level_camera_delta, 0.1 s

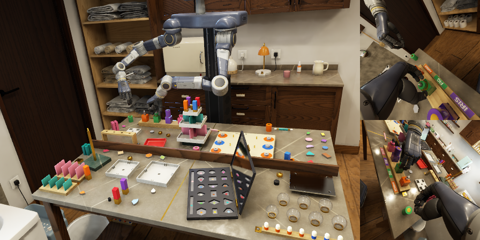R -389 619 1753, 2 100 -4, 33 -4 -94, 5, tips 15 35 124, 24 53 125, 6 55 125, -10 42 59, -22 40 54. L -209 665 1643, -3 100 -3, 84 1 -55, 32, tips 15 -23 125, 24 -70 125, 7 -70 126, -10 -40 66, -22 -39 58. Base. Camera 752, -4 40 91, 100 9 0

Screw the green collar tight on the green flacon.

R500500500500500500495t501506498i499496498m500499499r500500500l501500501 L499500500500452500501t500501500i500500500m500500500r500500500l500500501 B500500500
